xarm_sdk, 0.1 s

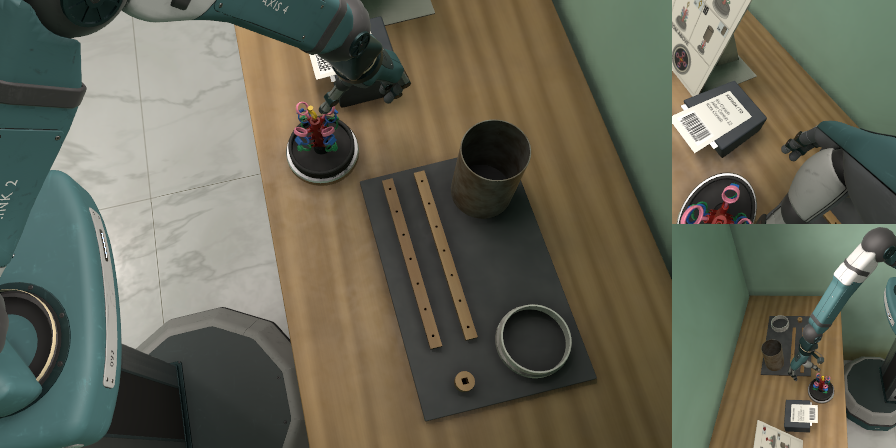R 500 311 158, -37 4 -93, 91 22 -35, 94, tips 15 -8 124, 23 101 125, 7 101 125. Base. Camera 418 -187 945, 1 36 -93, 97 -22 -8
arm.set_servo_cartesian([499.8, 310.6, 158.4, -159.3, -6.6, 101.0])
arm.set_gripper_position(830)
arm.move_thumb(15.2, -7.8, 124.2)
arm.move_index(23.5, 101.2, 125.3)
arm.move_middle(6.6, 100.8, 125.1)
base.move(0.0, 0.0, 0.0)

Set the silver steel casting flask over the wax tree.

arm.set_servo_cartesian([506.5, 293.6, 160.0, -164.1, -10.4, 95.2])
arm.set_gripper_position(829)
arm.move_thumb(15.2, -7.7, 124.3)
arm.move_index(23.4, 100.9, 125.2)
arm.move_middle(6.5, 101.0, 125.1)
base.move(-0.1, 0.0, 0.0)
